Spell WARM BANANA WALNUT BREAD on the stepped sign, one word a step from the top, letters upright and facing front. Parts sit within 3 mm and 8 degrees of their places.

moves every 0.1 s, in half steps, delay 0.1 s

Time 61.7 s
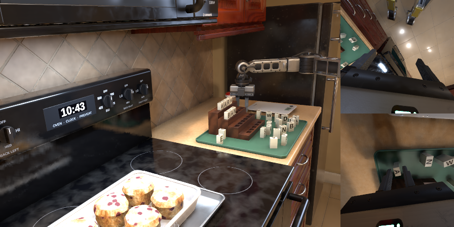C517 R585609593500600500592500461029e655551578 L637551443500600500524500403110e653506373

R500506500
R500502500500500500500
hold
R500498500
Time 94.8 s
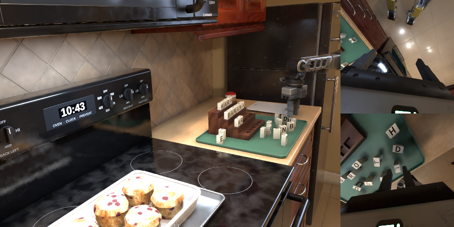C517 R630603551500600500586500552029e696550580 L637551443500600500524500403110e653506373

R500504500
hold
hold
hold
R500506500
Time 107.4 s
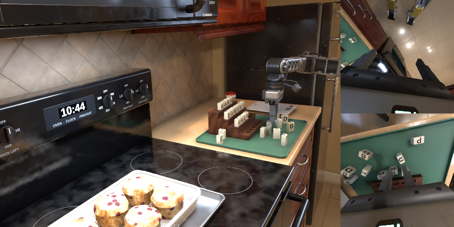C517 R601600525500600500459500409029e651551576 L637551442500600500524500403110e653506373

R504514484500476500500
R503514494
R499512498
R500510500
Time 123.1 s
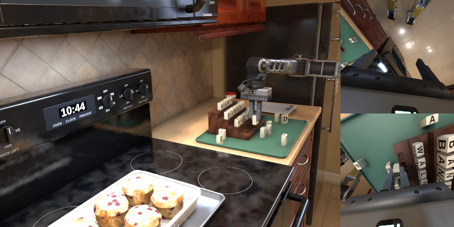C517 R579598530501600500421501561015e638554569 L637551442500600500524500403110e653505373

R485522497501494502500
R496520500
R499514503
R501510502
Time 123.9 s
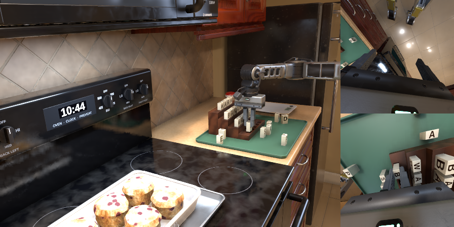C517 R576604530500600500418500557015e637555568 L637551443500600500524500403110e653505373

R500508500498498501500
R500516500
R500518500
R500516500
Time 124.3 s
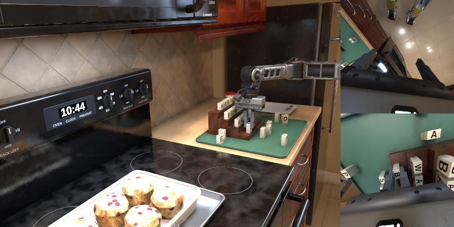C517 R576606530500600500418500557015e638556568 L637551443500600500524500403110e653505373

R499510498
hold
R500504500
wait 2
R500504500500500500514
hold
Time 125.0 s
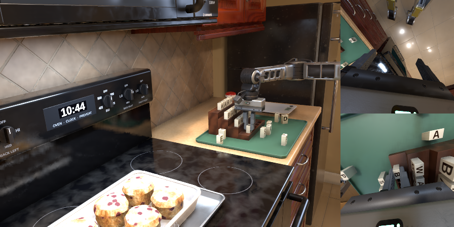C517 R576607530499600500418500557015e637556568 L637551442500600500524500403110e653505373

hold
hold
R500484500
R500460500e498482501
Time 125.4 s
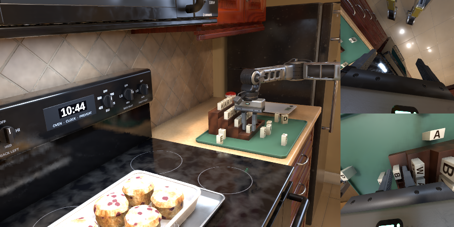C517 R576608530500600500418500557029e637556568 L637551443500600500524500403110e653505373

R508450502
R525460504500498500500
R557478511502496499500
R592492519502494499500
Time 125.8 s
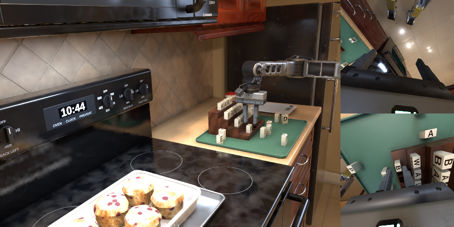C517 R580599530499600500417499556029e642553571 L637551442500600500524500403110e653506373

R597504521499492498500
R572514514499494498500
R540520505499496498500
R515522503
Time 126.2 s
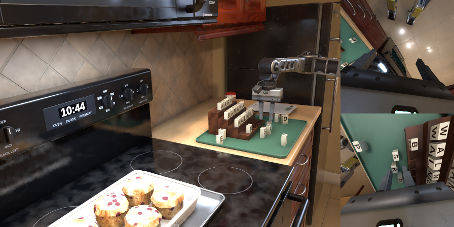C517 R597600534500600500415500552029e655551577 L637550443500600500524500403110e653506373

R504518502
R500512500
R499506498
hold
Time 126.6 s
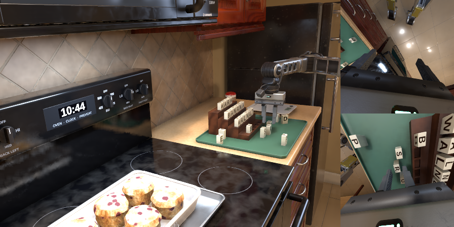C517 R598603534500600500414500552029e655551578 L637550443500600500524500403110e653506373

hold
hold
R500506500
R500512500
R500526500
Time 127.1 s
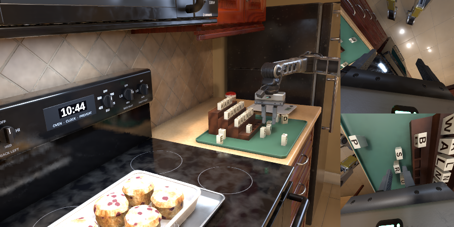C517 R598604534500600500414500552029e655551578 L637550442500600500524500403110e653506373

R500534500
R500528500
R500514500501500502471
R500506500
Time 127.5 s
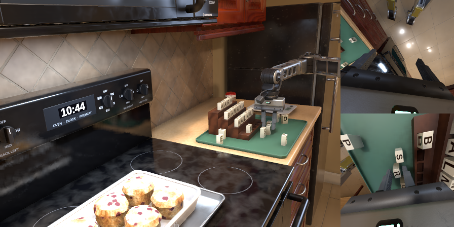C517 R598610534500600500414500552029e655551578 L637550443500600500524500403110e653506373

R500502500500500500500
hold
R500496500
R500476500
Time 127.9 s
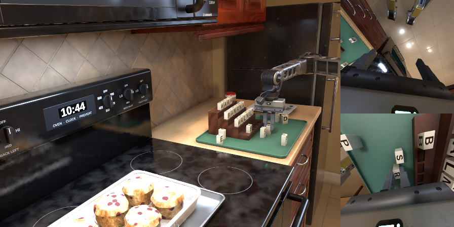C517 R598610534500600500414500552015e655551577 L637551443500600500524500403110e653506373

R498454501
R488442507
R473444513500504500500
R443464514500508500500
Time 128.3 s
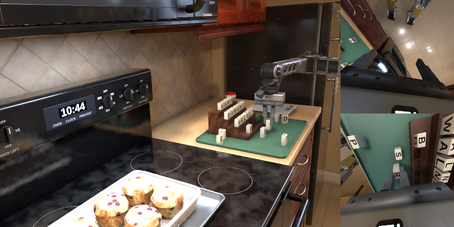C517 R596601535500600500414500552015e654551577 L637550442500600500524500403110e653506373

R420484513500508500500
R430506506500506500500
R454518501500506500500
R481526499
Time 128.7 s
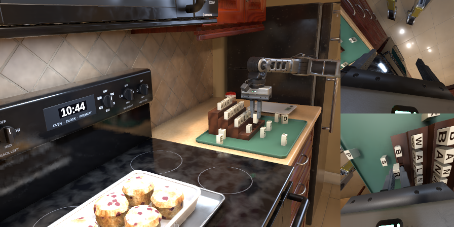C517 R583599537501600500417501556015e644553572 L637551442500600500524500403110e653506373

R495526499
R500520500
R500510500
R500504500
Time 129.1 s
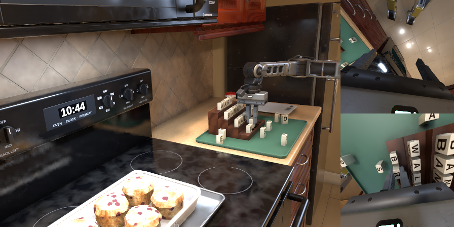C517 R581603537500600500418500557015e643554572 L637550443500600500524500403110e653506373

hold
hold
hold
R500504500
R500510500501500502500
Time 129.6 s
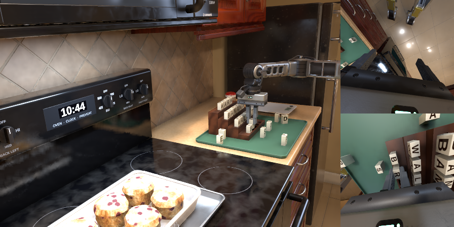C517 R581603537500600500418500557015e643554572 L637551443500600500524500403110e653506373

R500516500
R500520500
R500516500
R500510500
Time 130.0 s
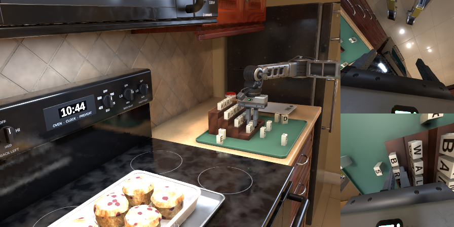C517 R581607537500600500418500557015e644555572 L637551443500600500524500403110e653506373

hold
hold
hold
R500504500500500500514
hold
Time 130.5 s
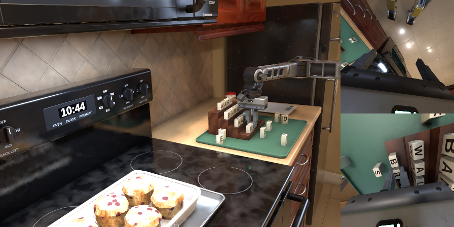C517 R581607537499600500418499557016e644555572 L637551442500600500524500403110e653506373

hold
hold
R500488500
R500470500
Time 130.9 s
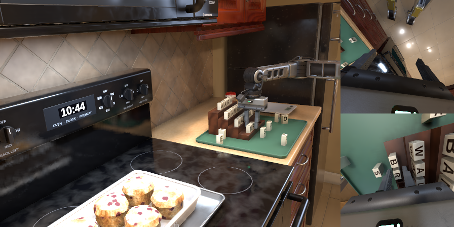C517 R581607537500600500418499557029e644555572 L637551443500600500524500403110e653506373

R500454500
R500444500
R495446491
R483454478e471488485
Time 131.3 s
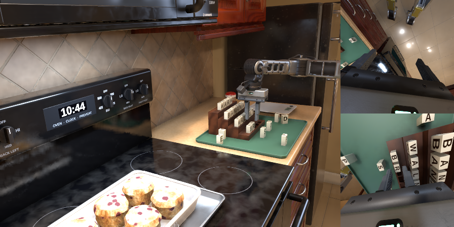C517 R581596536499600500418499557029e643553572 L637550443500600500524500403110e653506373

R456470458499502498510
R421486442499504498500
R396502451500504500500
R386514482500504500500
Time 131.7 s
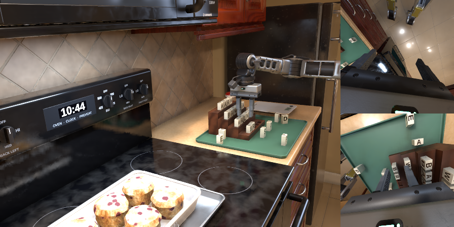C517 R566593526500600500419500559039e628553560 L637551442500600500524500403110e653506373

R396524511500506500500
R426534524501504502500
R456540523
R480540514
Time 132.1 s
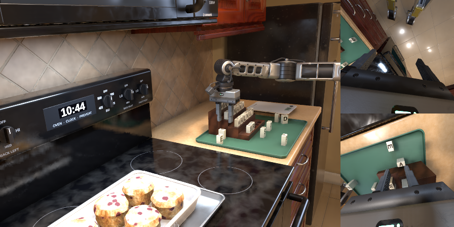C517 R549599529501600500421501561039e618554548 L637551442500600500524500403110e653506373

R494534506
R498520501
R501510502
hold
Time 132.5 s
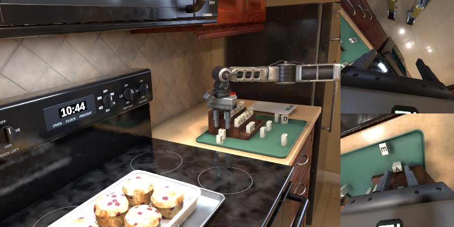C517 R549604530500600500421500561039e618556548 L637550443500600500524500403110e653506373

hold
hold
R500504500500502500500
R500510500
R500522500
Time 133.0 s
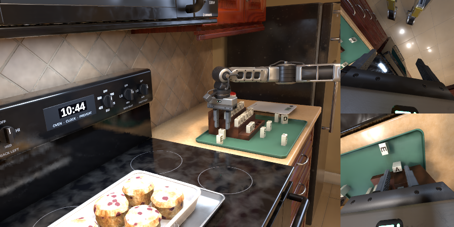C517 R549604530500600500421500562039e618556548 L637551442500600500524500403110e653506373

R500528500
R501522502
R500512500500500500461
hold
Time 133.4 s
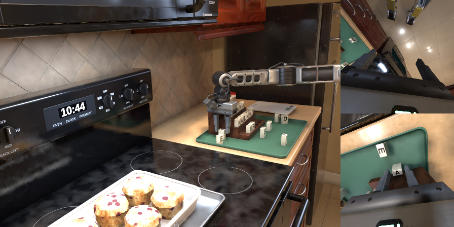C517 R549609530500600500421500562039e618558548 L637551443500600500524500403110e653506373

hold
hold
R500496500
R500478500
R500454500
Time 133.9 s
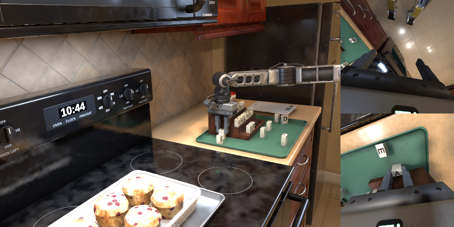C517 R549608530500600500421500562025e618557548 L637551443500600500524500403110e653506373

R500436500
R502428499500502500500
R510428494500510500500
R524436489500522500500
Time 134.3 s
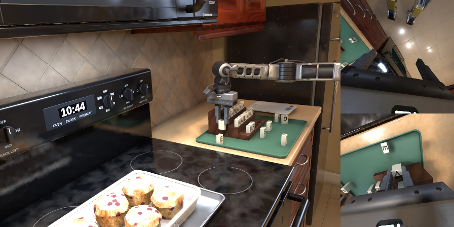C517 R549595530500600500422500563025e618552548 L637551443500600500524500403110e653506373

R549454488500544500500
R574472492499566498500
R595492513499586498500
R607504538499600498500
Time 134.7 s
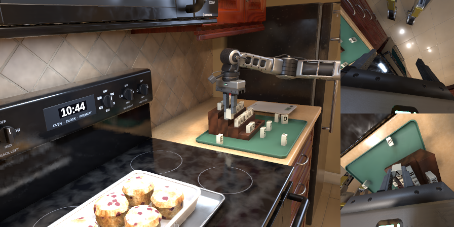C517 R561586528499600500451500587025e626551559 L637551442500600500524500403110e653506373

R607508563499606498500
R598508575499606498500
R581520574499594498500
R563534566499578498500
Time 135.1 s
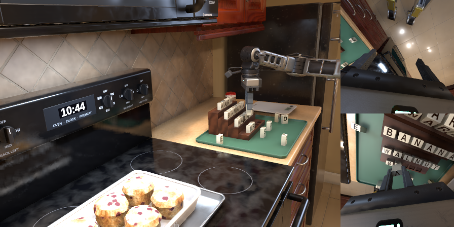C517 R582588541499600500524500597025e647551574 L637550443500600500524500403110e653506373

R544544549499554498500
R527548531502534499500
R511548515502516499500
R502542503
